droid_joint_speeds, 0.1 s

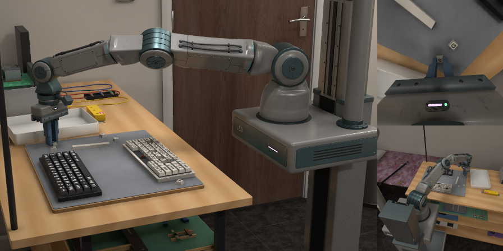R joints 13 78 -43 40 44 72 16, 702 -310 29, 0 -1 -100, 83 56 0, 15. Torso joints 527. Base. Camera 988 1479 646, -37 -88 -31, -92 39 0

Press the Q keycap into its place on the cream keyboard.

[-0.05, -0.17, 0.00, 0.15, -0.05, 0.04, -0.08, 1.00, 0.000, 0.000, 0.000, 0.00]
